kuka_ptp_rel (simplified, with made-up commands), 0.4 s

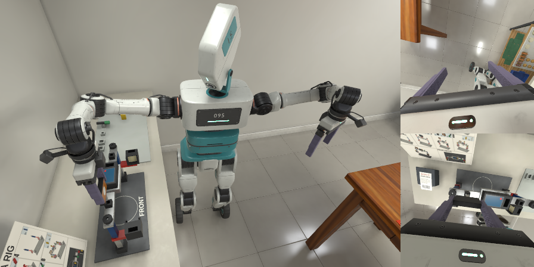R joints 134 62 -113 77 -74 111 -83, 448 -459 361, 0 0 -100, -99 -12 0, 79. L joints 168 79 -134 111 -66 115 -119, 316 416 349, 0 0 -100, 48 -88 0, 128. Torso joints 397. Base. Camera 888 -208 989, -73 13 -67, 13 99 4

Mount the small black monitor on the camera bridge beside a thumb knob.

R: PTP_REL {A1 -0.85, A2 1.32, A3 -0.04, A4 2.51, A5 -0.29, A6 -1.33, A7 1.20}
R: GRIP(69.3)
L: PTP_REL {A1 0.04, A2 0.05, A3 0.01, A4 0.03, A5 -0.01, A6 0.05, A7 0.01}
